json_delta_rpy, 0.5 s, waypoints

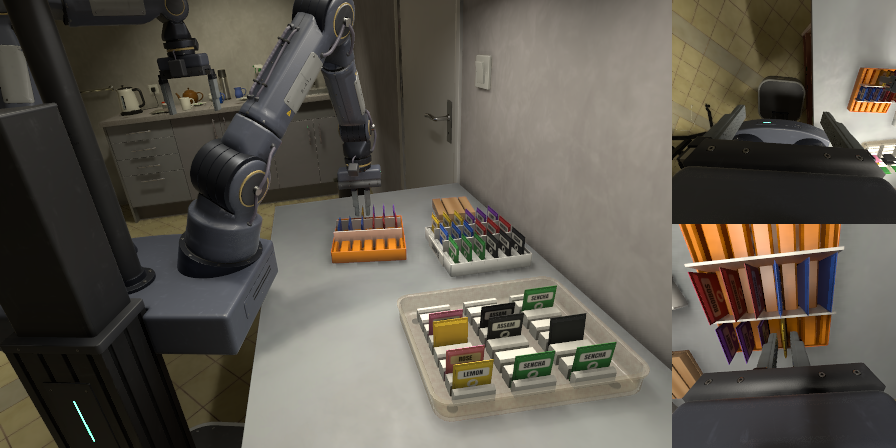R 405 -396 69, 0 0 -100, -5 100 0, 18. L 378 -1 381, 0 0 -100, 0 -100 0, 110. Base. Camera -605 -508 500, 89 17 -41, 13 -99 -11

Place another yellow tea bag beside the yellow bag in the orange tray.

{"right": {"position": {"x": -13.6, "y": -5.6, "z": 32.7}, "rotation": {"roll": 0.1, "pitch": 0.1, "yaw": 2.5}}, "left": {"position": {"x": -0.2, "y": -0.1, "z": 0.0}, "rotation": {"roll": 0.0, "pitch": -0.1, "yaw": 0.0}}}
